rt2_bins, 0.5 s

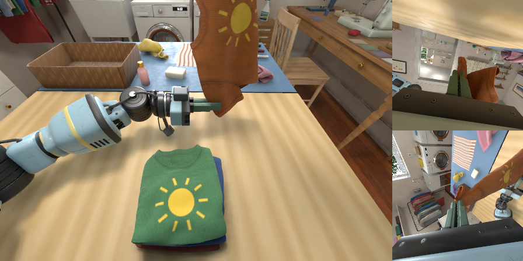R 604 -56 1306, 69 38 -62, -54 -31 -78, 3. L 571 -48 898, 8 -100 -6, 100 8 -1, 3. Base. Camera 232 1 1172, 67 1 -75, 2 -100 0

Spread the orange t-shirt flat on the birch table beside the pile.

0 128 128 128 128 128 128 254 123 177 141 153 131 134 251 128 128 128
